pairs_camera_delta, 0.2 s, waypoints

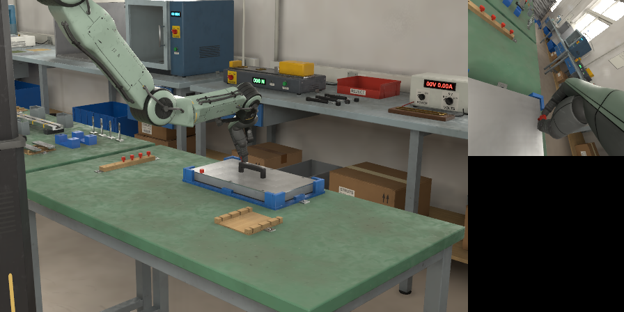R 31 -1 2213, 19 91 37, -26 -32 91, 2, tips 20 42 149, 21 72 151, 8 54 76, -13 52 67. Base. Camera 624, 0 -97 -26

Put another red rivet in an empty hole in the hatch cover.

position x=+0 y=+0 z=+0 grip=+1 thumb thumb_x=+0 thumb_y=-1 thumb_z=+0 index index_x=+0 index_y=-1 index_z=+0 middle middle_x=+0 middle_y=-1 middle_z=+1 ring ring_x=+0 ring_y=+0 ring_z=+0 | base forward=+0 left=+0 turn_left=+0.0
